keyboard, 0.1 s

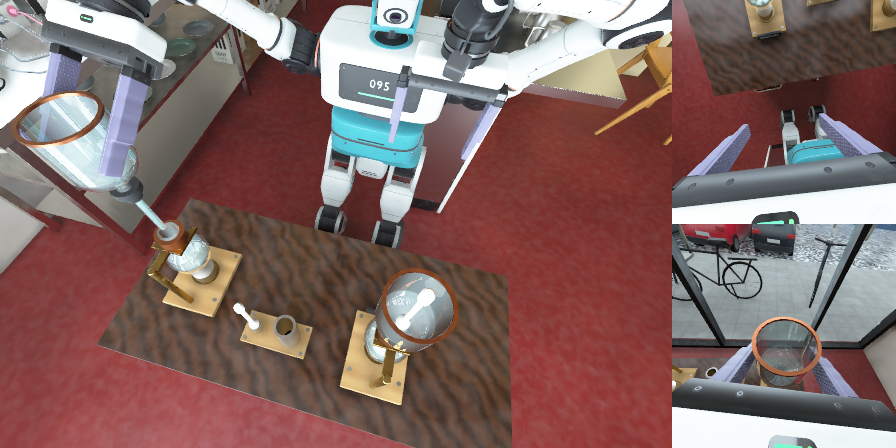R -314 284 267, -31 60 -74, -92 1 40, 89. L 185 403 422, 0 100 0, -96 0 29, 128. Base. Camera 721, 2 86 51, 100 -2 0

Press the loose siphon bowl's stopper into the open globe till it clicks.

R> a1 f6 x10
